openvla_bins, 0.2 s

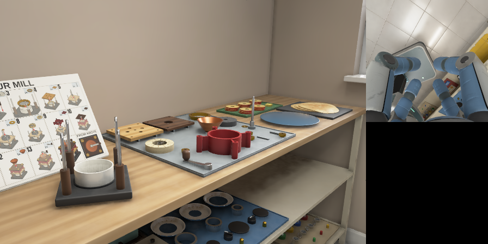R 404 88 417, 0 97 26, -55 -22 81, 36, tips 0 -27 157, 28 0 158, 0 28 158, -28 0 157. Base. Camera 397, 0 -97 -26

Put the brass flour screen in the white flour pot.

128 128 128 128 128 128 57 128 128 128 128 128 128 128 128 128 128 128 128 149 127 107
